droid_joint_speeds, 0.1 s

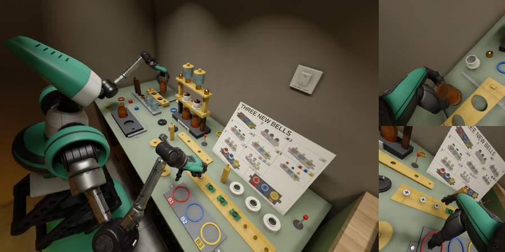R joints 14 52 40 131 57 -101 20, 455 -424 831, -1 1 -100, 98 -19 -1, 96, tips 15 -12 123, 24 105 124, 6 106 125, -10 40 66, -22 39 59. L joints 93 32 -25 64 47 -89 -5, 741 318 896, 1 1 -100, -98 21 0, 34, tips 15 -21 124, 23 -70 126, 6 -71 125, -10 -40 58, -21 -40 52. Torso joints 79. Base. Camera 172 -760 1443, 48 62 -62, 81 -59 4

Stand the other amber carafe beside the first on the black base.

[0.00, 0.00, 0.00, 0.00, 0.00, 0.00, 0.00, 0.00, 0.000, 0.000, 0.000, 0.000, 0.000, 0.000, 0.000, 0.000, 0.000, 0.000, 0.000, 0.000, 0.000, 0.000, 0.000, -0.22, 0.13, 0.14, 0.64, 0.32, -0.31, -0.10, 0.79, 0.000, 0.000, 0.000, 0.000, 0.000, 0.000, 0.000, 0.000, 0.000, 0.000, 0.000, 0.000, 0.000, 0.000, 0.000, 0.000, 0.000, 0.000, 0.00]
